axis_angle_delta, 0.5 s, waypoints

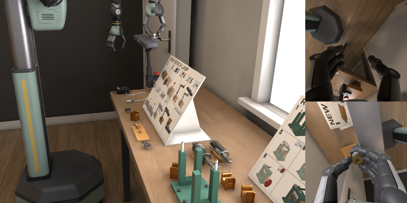R 566 -263 362, 0 0 -100, -97 24 0, 23, tips 0 -17 145, 23 14 145, 0 23 148, -23 13 146. L 432 230 210, 0 1 -100, 86 51 0, 61, tips 0 40 145, 23 -38 146, 0 -38 146, -23 -38 146. Base. Camera 199 -1752 557, 22 91 -35, 97 -23 0

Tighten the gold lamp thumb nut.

right position: -0.2 -0.2 -0.1; rotation: 0.00 0.00 -1.00 63.7; gripper: 0.8; thumb: 0.0 0.3 -0.1; index: 0.0 0.2 0.0; middle: 0.0 -0.8 -0.2; ring: 0.0 0.1 0.0
left position: 0.0 0.0 0.0; rotation: 0.98 0.22 -0.02 0.1; gripper: 6.2; thumb: 0.0 0.0 0.0; index: 0.0 0.0 0.0; middle: 0.0 0.0 0.0; ring: 0.0 0.0 0.0
base: 0.0 0.0 0.0
